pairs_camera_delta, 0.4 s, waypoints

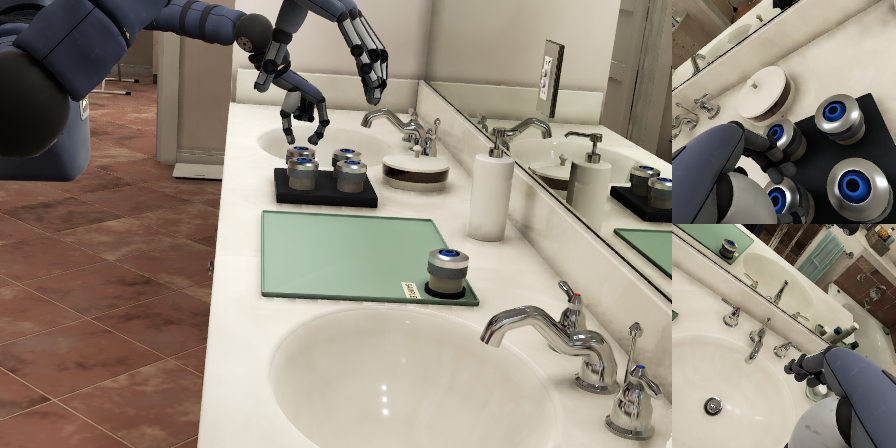R -20 -147 1025, -8 95 29, 100 8 2, 96, tips 15 -12 123, 21 106 124, 4 106 125, -13 107 122, -28 104 102. L -65 -167 1860, -8 95 29, -91 5 -41, 30, tips 15 -24 124, 24 -69 125, 6 -69 125, -10 -40 66, -21 -39 59. Base. Camera 497, 8 -95 -29

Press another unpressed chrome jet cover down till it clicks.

R: position x=+0 y=+0 z=+1 rotation rx=-0.1 ry=-0.3 rz=-0.1 | L: position x=-3 y=-1 z=+35 rotation rx=+0.3 ry=-4.1 rz=-1.3 grip=+1 thumb thumb_x=+0 thumb_y=+0 thumb_z=+0 index index_x=+0 index_y=+0 index_z=+0 middle middle_x=+0 middle_y=+0 middle_z=+0 ring ring_x=+0 ring_y=-1 ring_z=-1 little little_x=+0 little_y=+0 little_z=+0 | base forward=+0 left=+0 turn_left=+0.0
